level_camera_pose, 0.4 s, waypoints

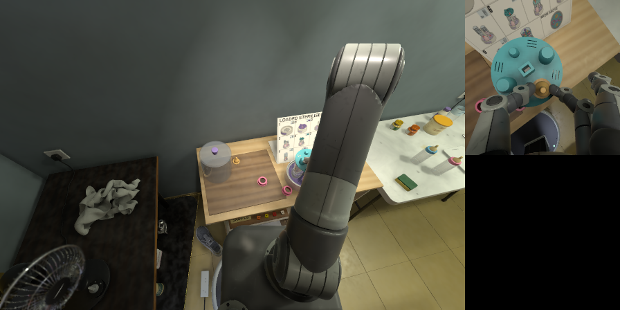R 427 812 497, 24 90 38, 90 -5 -44, 24, tips 0 -25 176, 30 95 176, 0 22 177, -30 95 176. Camera 1035, 0 82 57, 100 0 0
R607703374524590538590495456024t500500500i500500500m500500500r500500500

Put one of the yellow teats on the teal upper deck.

R607703374524590538590495456032t500496500m500505500
